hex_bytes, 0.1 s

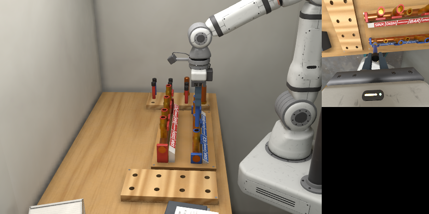R 113 506 1092, 0 100 0, 9 0 100, 19. Base. Camera 749, -1 43 90, 100 2 0

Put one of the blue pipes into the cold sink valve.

80480483C800800800FFF800800800
